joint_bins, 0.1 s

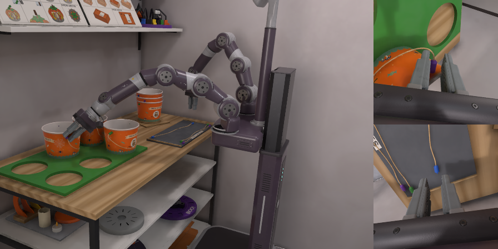R joints 11 21 7 114 0 38 91, 409 -257 120, 0 0 -100, 97 -22 0, 22. L joints 31 52 12 59 -53 16 -19, 627 586 132, 50 56 -66, 35 58 74, 22. Torso joints 681. Base. Camera -365 1659 628, 37 -88 -29, -91 -40 6

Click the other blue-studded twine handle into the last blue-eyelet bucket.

128 128 128 128 128 128 128 59 128 117 135 134 121 126 135 59 128 128 128 128
